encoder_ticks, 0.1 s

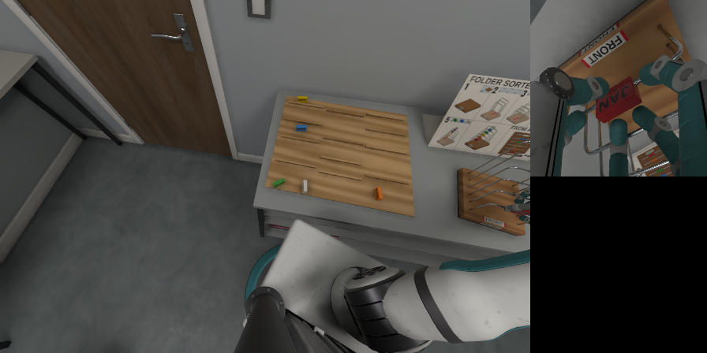R joints 42 34 91 12 47 -60, 549 -384 129, 21 3 -98, 96 17 21, 32, tips 0 -28 146, 40 -13 148, 13 18 148, -13 18 148, -40 -13 148. Torso joints 641. Base. Camera -5 214 765, 37 21 -90, 49 -87 0
2524,2439,3081,2190,2587,1370,32,0,-28,146,40,-13,148,13,18,148,-13,18,148,-40,-13,148,641,0,0,2048

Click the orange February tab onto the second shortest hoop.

2525,2439,3081,2190,2586,1370,31,0,-26,147,41,-13,147,13,18,147,-13,18,147,-41,-14,147,641,0,0,2048
